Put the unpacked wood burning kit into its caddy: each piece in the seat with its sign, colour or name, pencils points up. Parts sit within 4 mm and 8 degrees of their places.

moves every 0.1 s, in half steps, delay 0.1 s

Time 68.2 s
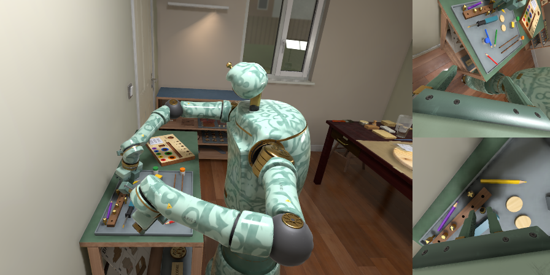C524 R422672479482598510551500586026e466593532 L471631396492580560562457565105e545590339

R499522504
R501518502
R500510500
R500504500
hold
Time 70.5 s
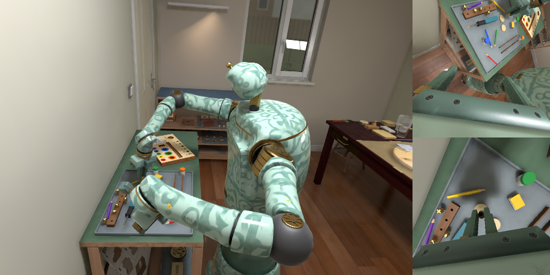C524 R435668502485598514569500572014e469586555 L471631396492580560562456565105e545590339

R559500596502530499500
R559498596501530497500
R559498596501530497500
R559498596500528500500
R559500596500528500500
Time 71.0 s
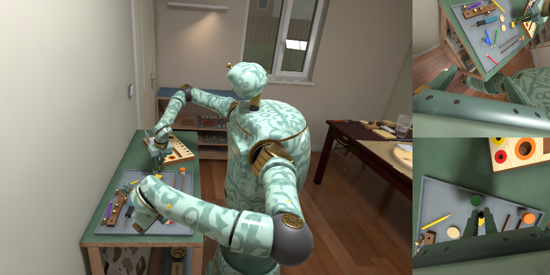C524 R451667527489598518586500550014e480584579 L471631396492580560562456565105e545590339

R559500594502530499500
R559500594501530497500
R559498594501528497500e595528577
R559498596502528499500e606536571
R559500594502528499500e612538560
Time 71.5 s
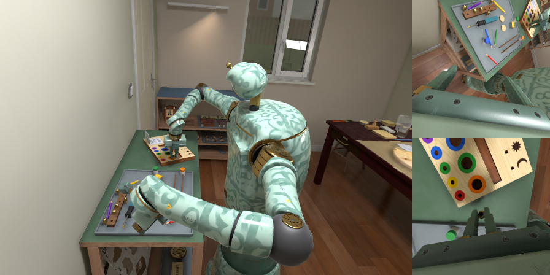C524 R467667553494598519597500526014e502588602 L471631396492580560562456565105e545590339

R554502587502528499500e612538547
R546504575502524499500
R538508559502518499500
R524512538502512499500
R514514521502508499500
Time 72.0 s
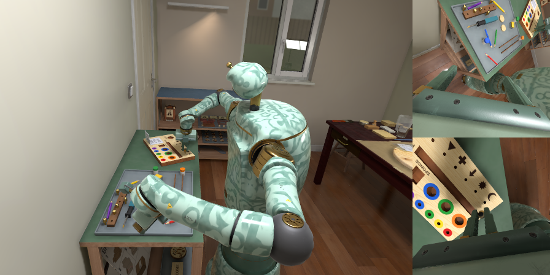C524 R480668574499598520600501503014e529597613 L471631396492580560562457565105e545590339

hold
R501502502
hold
hold
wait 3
R501502502
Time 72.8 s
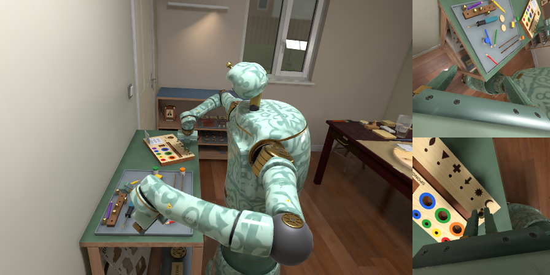C524 R482670577500598521600500499014e532597614 L471631396492580560562457565105e545590339

R501506504
R501506504
R501504502497500499500
R500504500
R500506500500500500500
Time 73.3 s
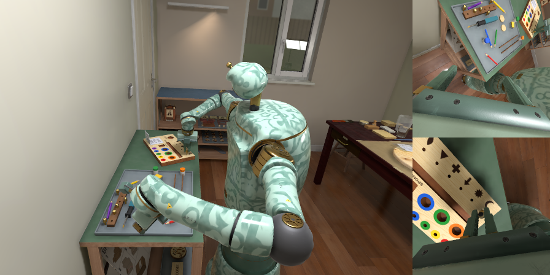C524 R482672577500598520600500499014e532597614 L471631396492580560562457565105e545590339

R502506499
R502506499
hold
hold
hold
R500506500
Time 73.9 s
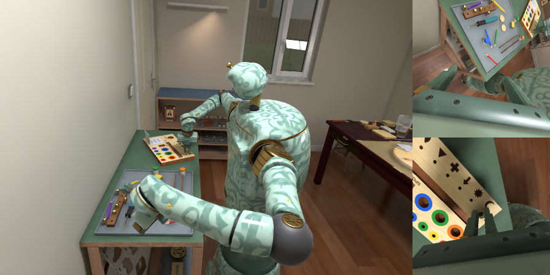C524 R482673577500598520600500499014e532597613 L471631396492580560562457565105e545590339

R500512500
R500514500
R502512499500500500508
R502508499
hold
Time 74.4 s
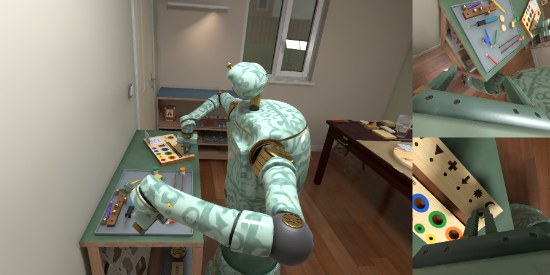C524 R482676577500598520600500499017e530598613 L471631396492580560562457565105e545590339

hold
hold
hold
hold
R500488500
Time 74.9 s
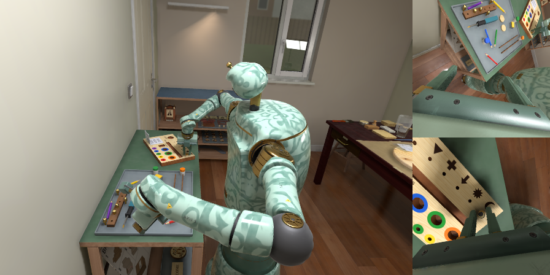C524 R482676577500598520600500499022e530598613 L471631396492580560562457565105e545590339

R497478499500498500500
R487472481500490500500
R471472461500480500503
R454480442500472500500
R445488428500466500500
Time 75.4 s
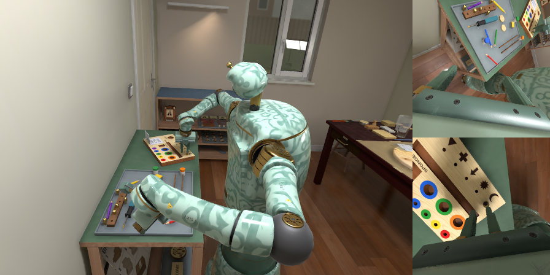C524 R477670571498598520599500510025e526596612 L472631396492580560562457565105e545590339

R442494421500464500500
R442494419500464500500
R442494421498464501500
R440494421498464501500
R441496423500464500500
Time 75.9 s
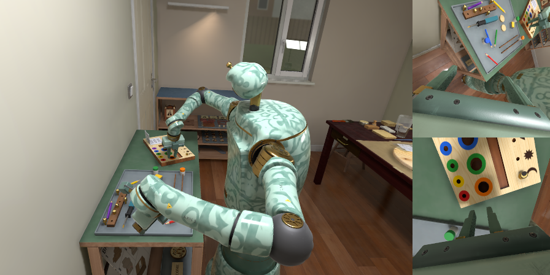C524 R461669550492598519590500543025e501592601 L471631396492580560562457565105e545590339

R442496421499464503500
R442496421499464503500
R442494421500464500500
R442494421500464500500
R440494421498464501500
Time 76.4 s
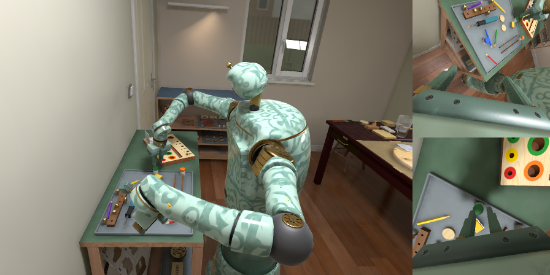C524 R444668528486598515570499571025e482591583 L471631396492580560562457565105e545590339

R443494423498464501500
R443494423499464503500
R442494421501464502500
R442494421500464500500
R440494421498464501500
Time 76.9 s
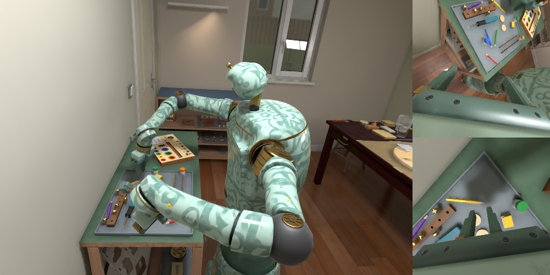C524 R427666503482598508539499592025e470591559 L471631396492580560562457565105e545590339

R441496423499464503500
R444500426501466502500
R448504431501468502500
R457512443499472503500
R469520460499478503500
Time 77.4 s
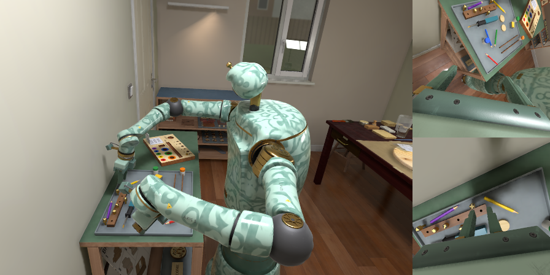C524 R413667485480598503510500599025e467593541 L471631396492580560562457565105e545590339

R482522479499486503500
R494518494500492500500
R498510501
hold
hold
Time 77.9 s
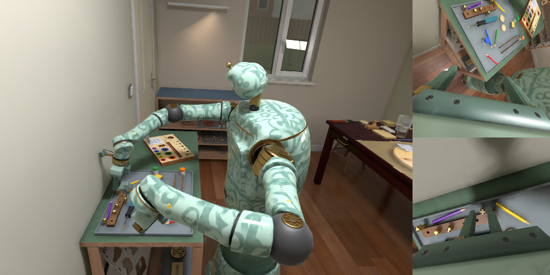C524 R410671481480598500501500600025e467598533 L471631396492580560562457565105e545590339

hold
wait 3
R501506502
R501512502
R501518502
R501520502
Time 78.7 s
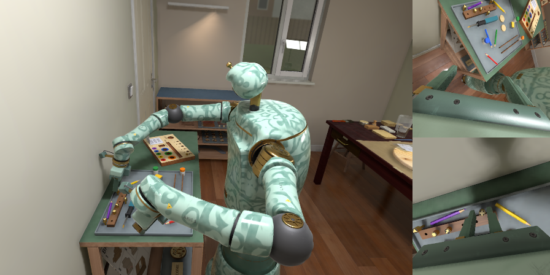C524 R409673481480598500501500600025e467599533 L471631396492580560562457565105e545590339

R502516499
R502510499
hold
R501502502
R500500500501500502487
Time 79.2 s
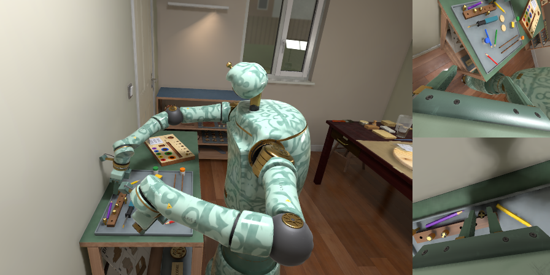C524 R409677481480598500501500600025e467602532 L471631396492580560562457565105e545590339

hold
R502498499
hold
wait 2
R501490502
R501480502
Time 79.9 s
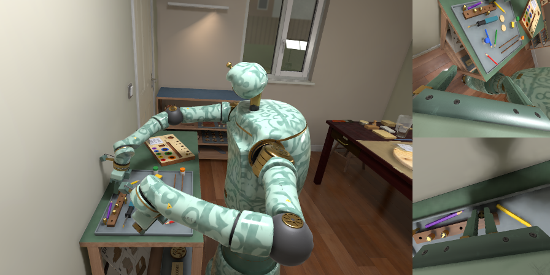C524 R410677481479598501501499600014e467601532 L471631396492580560562457565105e545590339

R503472501
R505468507498502501500
R515470531497506499500
R528478560499512498500
R538486582500516500500
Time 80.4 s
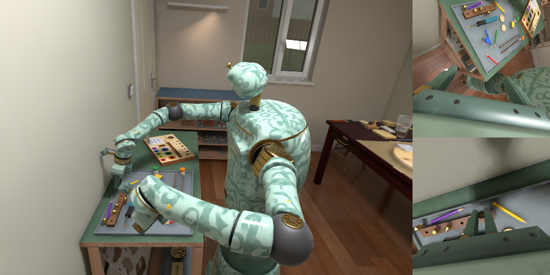C524 R411670484479598500503500600014e466596538 L471631395492580560562456565105e545590339

R543494593500516500500e517486602
R547498598502518499500e523492600
R545498598502518499500
R545500598499518498500
R547500598499518498500
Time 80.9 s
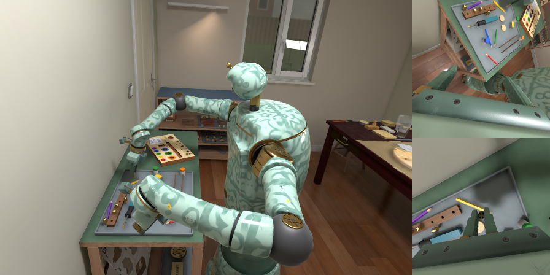C524 R422668508479598504518500598014e471592564 L471631396493580560562456565105e545590339

R548498600502518499500
R547498598502518499500
R545500598499518498500
R545500598499518498500
R547500598502520499500
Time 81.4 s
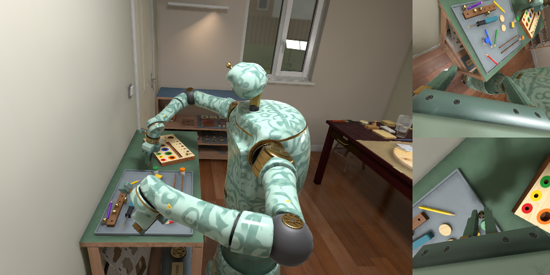C524 R435668535480598507535501594014e485591587 L471631396492580560562456565105e545590339

R547498598502518499500
R547498598501518497500
R545500597500518500500
R545500597500518500500
R547498598502518499500
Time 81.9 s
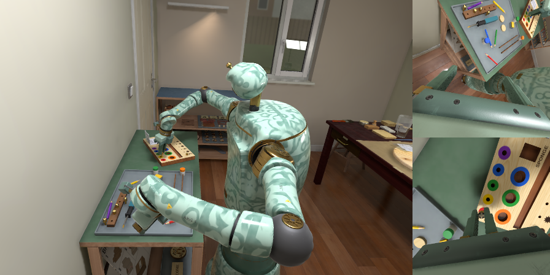C524 R448668562481598510550501586014e507592605 L471631396492580560562456565105e545590339

R547498596502518499500
R545498597502518499500
R543498593502518499500
R541500587500516500500
R535504575500514500500
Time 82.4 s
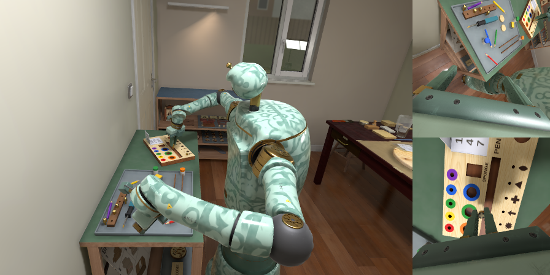C524 R460667588483598513564501577014e532597613 L471631396492580560562457565105e545590339

R527508558502512499500
R517512536
R509512518502504499500
R505508507
hold
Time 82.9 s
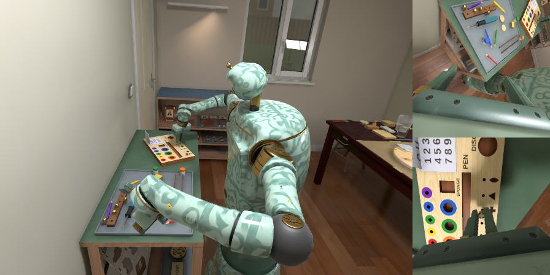C524 R467670602485598515571500571014e542599614 L471631396492580560562457565105e545590339

hold
R499498498
hold
hold
hold
R500502500497500499500
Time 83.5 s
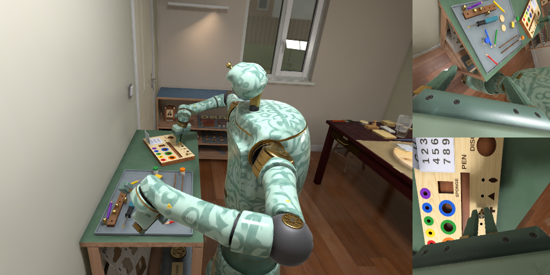C524 R467670602485598515571500570014e542599614 L471631396492580560562457565105e545590339

R499506498
R499506498499500498500
hold
R500502500499500498500
R500506500
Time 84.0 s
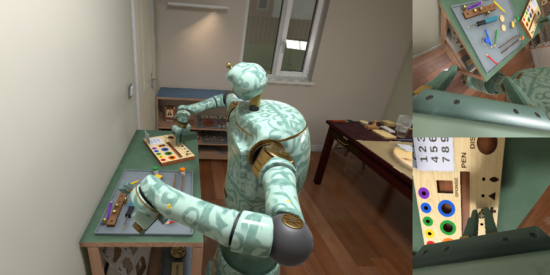C524 R467672602487598514571500570014e541599614 L471631396492580560562457565105e545590339

R500508500
R500506500
hold
hold
R501500502
R503496501
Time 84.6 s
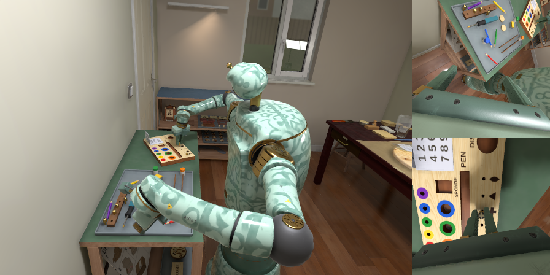C524 R467672602487598514571499570014e540599614 L472631396492580560562457565105e545590339

hold
hold
R500500500
R500502500
R500504500
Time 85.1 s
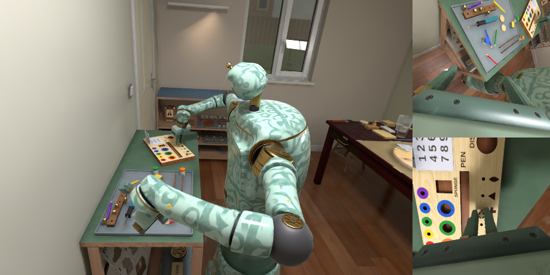C524 R467672602487598514571499570014e540599614 L471631396492580560562457565105e545590339

R500506500
hold
hold
R502498499
R500490500
